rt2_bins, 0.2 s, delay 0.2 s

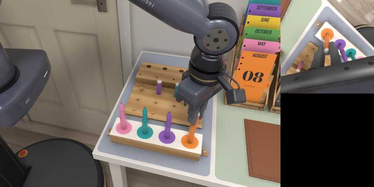R 626 -76 132, 0 0 -100, -68 -73 0, 15. Base. Camera 535 -436 537, -8 72 -69, 100 10 -2

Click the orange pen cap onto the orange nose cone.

0 128 128 126 127 129 128 197 128 128 128
